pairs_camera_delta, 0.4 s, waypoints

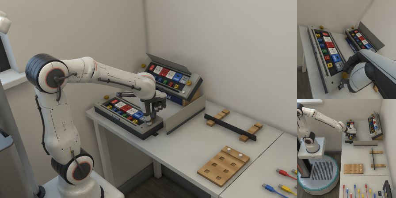R 7 92 1497, 8 84 53, 18 -54 82, 30, tips 20 41 177, 33 92 178, 9 92 178, -14 58 89, -31 56 80. Base. Camera 929, -8 -85 -52

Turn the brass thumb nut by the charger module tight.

position x=+0 y=+1 z=+0 rotation rx=-0.6 ry=-4.3 rz=-2.5 grip=-9 thumb thumb_x=+2 thumb_y=+6 thumb_z=+0 index index_x=+0 index_y=-4 index_z=+0 middle middle_x=+0 middle_y=-5 middle_z=+0 ring ring_x=+0 ring_y=+0 ring_z=+6 little little_x=+1 little_y=-1 little_z=+4
